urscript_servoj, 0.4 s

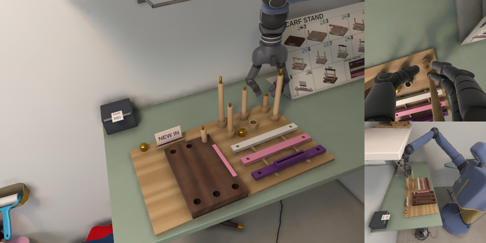R joints 133 26 -128 99 -68 32 -103, 801 -173 106, 4 -1 -100, -19 -98 1, 27, tips 0 -25 176, 15 24 178, -15 24 178. Torso joints 420. Base. Camera 90 203 607, 78 -7 -62, -19 -97 -12
servoj([2.3171, 0.4590, -2.2357, 1.7205, -1.1864, 0.5539, -1.7949])
rq_move(210)
set_thumb([0.000, -0.025, 0.176])
set_index([0.015, 0.024, 0.178])
set_middle([-0.015, 0.024, 0.178])
set_torso([0.420])
set_base([0.000, 0.000, 0.0000])

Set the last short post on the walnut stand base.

servoj([2.2873, 0.4676, -2.2360, 1.7373, -1.1674, 0.5170, -1.7778])
set_thumb([0.000, -0.025, 0.177])
